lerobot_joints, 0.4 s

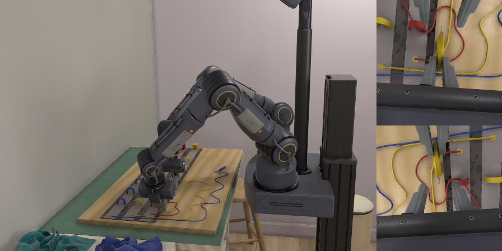R joints -34 69 19 70 -30 48 -26, 437 240 879, 2 27 -96, 100 -3 1, 41. L joints 37 36 12 96 1 53 -119, 439 310 857, 0 -49 -87, -100 2 -1, 10. Torso joints 508. Base. Camera 64 1595 1478, 20 -95 -25, -98 -20 -3
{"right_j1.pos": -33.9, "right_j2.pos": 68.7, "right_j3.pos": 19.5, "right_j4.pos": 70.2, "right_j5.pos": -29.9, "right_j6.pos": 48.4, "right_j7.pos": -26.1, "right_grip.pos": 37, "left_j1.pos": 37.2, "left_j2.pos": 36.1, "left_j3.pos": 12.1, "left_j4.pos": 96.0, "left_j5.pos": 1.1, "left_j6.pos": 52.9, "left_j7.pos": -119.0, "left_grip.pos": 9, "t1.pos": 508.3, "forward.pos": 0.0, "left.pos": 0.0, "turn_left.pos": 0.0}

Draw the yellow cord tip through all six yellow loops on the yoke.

{"right_j1.pos": -26.4, "right_j2.pos": 71.6, "right_j3.pos": 22.2, "right_j4.pos": 61.3, "right_j5.pos": -28.3, "right_j6.pos": 52.0, "right_j7.pos": -36.5, "right_grip.pos": 37, "left_j1.pos": 32.6, "left_j2.pos": 47.4, "left_j3.pos": 11.6, "left_j4.pos": 75.0, "left_j5.pos": -0.4, "left_j6.pos": 62.1, "left_j7.pos": -115.4, "left_grip.pos": 1, "t1.pos": 508.2, "forward.pos": 0.0, "left.pos": 0.0, "turn_left.pos": 0.0}
